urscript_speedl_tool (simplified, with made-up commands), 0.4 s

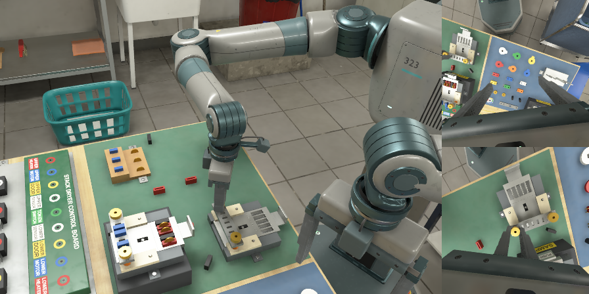R 39 768 665, 0 100 0, -15 0 -99, 23. L 214 551 327, 0 100 0, 74 0 -67, 128. Base. Camera 845, 4 66 75, 100 -5 0

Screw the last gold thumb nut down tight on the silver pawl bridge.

right: speedl(in_tool([0.002, 0.000, -0.002, 0.00, 0.00, 2.01]), a=5)
right: rq_move(255)
left: speedl(in_tool([0.000, 0.000, 0.000, 0.00, 0.00, 0.00]), a=5)
left: rq_move(0)
set_base([0.000, 0.000, 0.000])
